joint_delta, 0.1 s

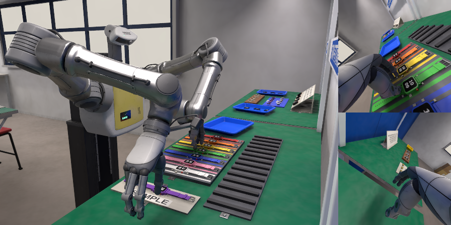R joints 116 84 -124 95 -99 88 -63, 554 -513 109, 0 0 -100, 0 -100 0, 77, tips 11 4 134, 26 98 136, 7 98 136, -11 43 71. L joints 114 21 -111 102 -70 97 -1, 434 60 27, 0 17 -99, -1 -99 -17, 28, tips 15 -29 134, 26 -73 135, 7 -73 135, -11 -44 71. Torso joints 571. Base. Camera 850 -956 444, -47 85 -24, 88 48 -1

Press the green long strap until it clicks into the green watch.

R499499500498501500499501t501501500i500500500m500500500r500501500 L493495496494494496500501t500501500i500500500m500500499r500500500 B500500500
